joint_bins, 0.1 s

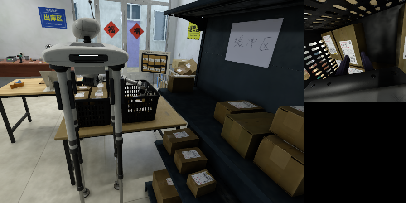R joints 28 85 104 87 123 89 -27, 533 -531 196, 52 -3 -86, -85 5 -52, 36. Torso joints 678. Base. Camera -1138 4 901, 85 -35 -39, -36 -93 5

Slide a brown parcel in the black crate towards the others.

127 125 123 128 119 127 132 7 128 128 128 128
